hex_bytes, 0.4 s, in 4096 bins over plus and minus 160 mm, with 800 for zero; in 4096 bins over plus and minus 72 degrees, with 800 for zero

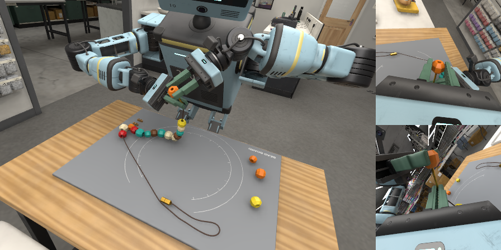R 17 294 548, 75 -1 -66, -50 64 -58, 4. L -10 238 513, -76 60 -27, -49 -25 84, 29. Base. Camera 475, 6 56 83, 99 -11 0

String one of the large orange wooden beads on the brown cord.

800800800800800800FFF7158057FE800800800FDF800800800
